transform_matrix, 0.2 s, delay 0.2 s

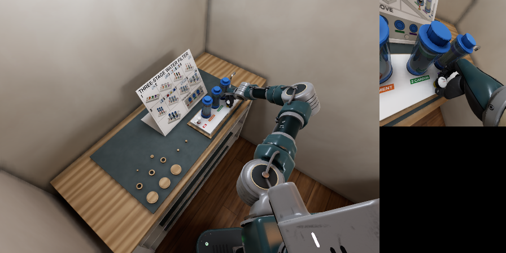R -42 -779 74, 1 0 -100, 6 -100 0, 27, tips 15 24 126, 24 66 127, 6 66 127, -10 40 66, -21 39 60. Base. Camera 240 -22 954, -4 -56 -82, -100 7 0
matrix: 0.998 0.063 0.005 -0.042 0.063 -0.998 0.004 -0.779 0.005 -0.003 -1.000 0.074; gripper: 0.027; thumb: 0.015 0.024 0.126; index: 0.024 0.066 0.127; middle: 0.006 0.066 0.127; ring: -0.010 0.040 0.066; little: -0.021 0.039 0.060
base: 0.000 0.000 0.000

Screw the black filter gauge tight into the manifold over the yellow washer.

matrix: 0.872 -0.489 0.013 -0.041 -0.489 -0.872 0.002 -0.778 0.010 -0.009 -1.000 0.073; gripper: 0.011; thumb: 0.019 0.057 0.113; index: 0.022 0.050 0.121; middle: 0.005 0.051 0.119; ring: -0.010 0.040 0.061; little: -0.020 0.040 0.055
